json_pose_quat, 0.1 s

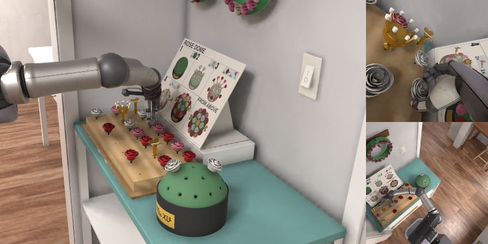R 576 82 922, 0 0 -100, 49 87 0, 47, tips 13 10 104, 20 70 105, 5 70 105, -8 34 55. Base. Camera 35 -1230 1503, 42 82 -39, 89 -45 3
{"arm": {"position": [0.576, 0.082, 0.922], "rotation": [0.001, -0.256, -0.967, 0.002], "gripper": 0.047, "thumb": [0.013, 0.010, 0.104], "index": [0.020, 0.070, 0.105], "middle": [0.005, 0.070, 0.105], "ring": [-0.008, 0.034, 0.055]}, "base": [0.000, 0.000, 0.000]}

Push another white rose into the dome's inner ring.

{"arm": {"position": [0.576, 0.082, 0.920], "rotation": [0.001, -0.256, -0.967, 0.001], "gripper": 0.039, "thumb": [0.012, 0.014, 0.104], "index": [0.020, 0.066, 0.105], "middle": [0.005, 0.065, 0.105]}}
